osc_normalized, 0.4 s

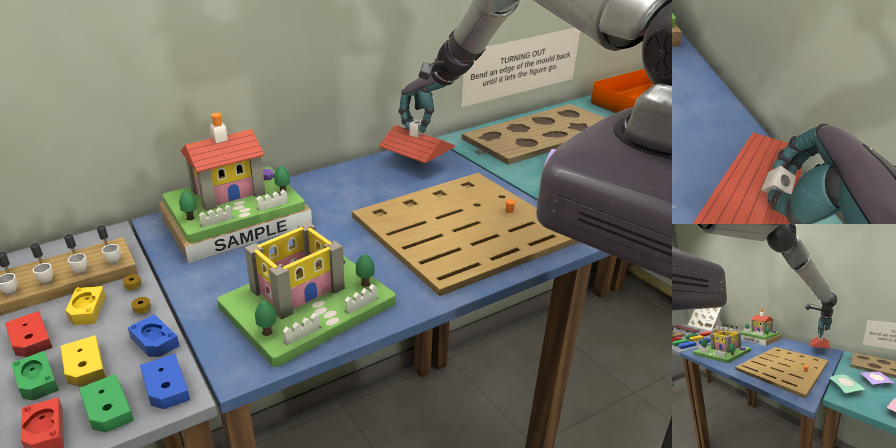R 720 -295 93, 0 0 -100, 100 5 0, 19, tips 15 30 124, 24 64 125, 5 64 125, -10 41 58, -22 40 53. Base. Camera -181 748 671, 64 -56 -52, -67 -74 -4

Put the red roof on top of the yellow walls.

[-0.186, 0.531, 0.142, 0.005, 0.003, 0.372, 0.92, 0.000, 0.000, 0.000, 0.000, 0.000, 0.000, 0.000, 0.000, 0.000, 0.000, 0.005, -0.009, -0.002, 0.005, -0.011, 0.000, 0.000, 0.000]
